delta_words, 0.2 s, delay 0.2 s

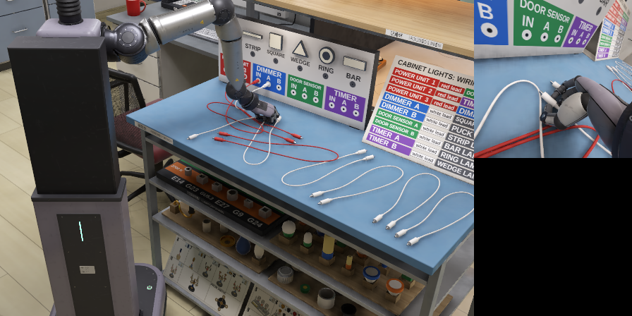R 117 947 1807, 8 89 45, 98 0 -17, 5, tips 15 26 91, 15 52 92, 5 36 62, -8 34 55. Base. Camera 1796, 1 52 85, 100 -1 0

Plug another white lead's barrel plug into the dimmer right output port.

R down 1 close 5t500506497i501489496m500500499r499501499 B500500500
